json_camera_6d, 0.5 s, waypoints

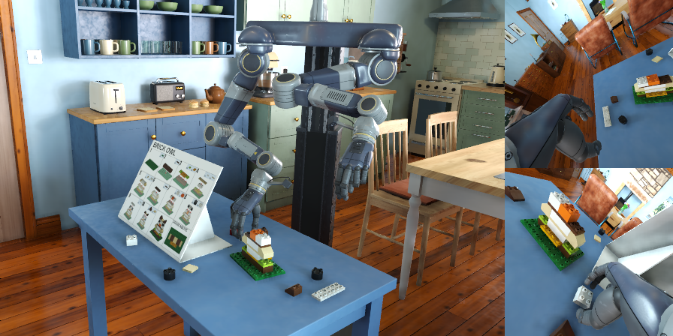R -18 208 1478, -3 96 28, -69 18 -70, 46, tips 15 16 125, 23 77 126, 6 77 126, -10 40 66, -21 39 60. L 253 63 1236, -3 96 28, 50 -23 83, 46, tips 15 -16 124, 24 -77 125, 7 -78 125, -10 -40 66, -22 -39 60. Base. Camera 641, 3 -96 -28
{"right": {"position": [-0.018, 0.208, 1.478], "rotation": [0.723, 0.215, -0.657, -0.690, 0.179, -0.701], "gripper": 0.046, "thumb": [0.015, 0.016, 0.125], "index": [0.023, 0.077, 0.126], "middle": [0.006, 0.077, 0.126], "ring": [-0.010, 0.040, 0.066], "little": [-0.021, 0.039, 0.060]}, "left": {"position": [0.253, 0.063, 1.236], "rotation": [-0.864, -0.167, 0.475, 0.502, -0.229, 0.834], "gripper": 0.046, "thumb": [0.015, -0.016, 0.124], "index": [0.024, -0.077, 0.125], "middle": [0.007, -0.078, 0.125], "ring": [-0.010, -0.040, 0.066], "little": [-0.022, -0.039, 0.060]}, "base": [0.000, 0.000, 0.000]}

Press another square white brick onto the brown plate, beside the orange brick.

{"right": {"position": [-0.018, 0.218, 1.480], "rotation": [0.723, 0.214, -0.657, -0.690, 0.179, -0.701], "gripper": 0.046, "thumb": [0.015, 0.016, 0.125], "index": [0.023, 0.077, 0.126], "middle": [0.006, 0.077, 0.126], "ring": [-0.010, 0.041, 0.065], "little": [-0.021, 0.039, 0.060]}, "left": {"position": [0.253, 0.063, 1.236], "rotation": [-0.864, -0.167, 0.475, 0.502, -0.229, 0.834], "gripper": 0.046, "thumb": [0.015, -0.016, 0.124], "index": [0.024, -0.078, 0.125], "middle": [0.007, -0.078, 0.125], "ring": [-0.010, -0.040, 0.066], "little": [-0.021, -0.039, 0.060]}, "base": [0.000, 0.000, 0.000]}
